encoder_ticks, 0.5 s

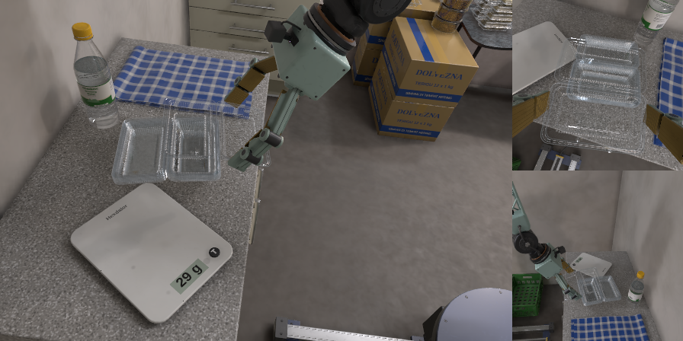R joints 17 50 118 -42 -23 16, 856 -160 85, 54 10 -84, 18 -98 -1, 164. Torso joints 160. Camera 808 385 575, 0 -68 -73, -99 -9 9
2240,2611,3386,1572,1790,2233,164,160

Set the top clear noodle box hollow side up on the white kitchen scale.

2115,2608,3349,1762,1885,2210,162,160
